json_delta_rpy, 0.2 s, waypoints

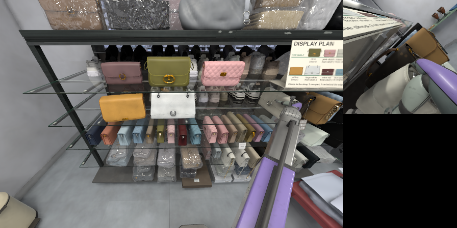R 715 -624 996, 98 -14 -10, -14 -99 0, 79, tips 15 -2 122, 21 101 120, 4 83 123, -13 84 120, -28 96 101. Base. Head -2 33. Camera 45 167 1347, 84 -3 -55, -3 -100 0

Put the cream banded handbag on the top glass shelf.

{"arm": {"position": {"x": 0.1, "y": -0.4, "z": -0.2}, "rotation": {"roll": 0.1, "pitch": -0.1, "yaw": -0.1}, "grip": 0.83, "thumb": {"thumb_x": 0.0, "thumb_y": 0.4, "thumb_z": 0.0}, "index": {"index_x": 0.0, "index_y": 2.7, "index_z": -0.5}, "middle": {"middle_x": 0.0, "middle_y": -8.1, "middle_z": 0.0}, "ring": {"ring_x": 0.0, "ring_y": -8.1, "ring_z": 0.0}, "little": {"little_x": 0.0, "little_y": -0.6, "little_z": 0.3}}, "base": {"forward": 0.3, "left": 0.0, "turn_left": 0.0}, "head": {"pan": -0.1, "tilt": 0.0}}
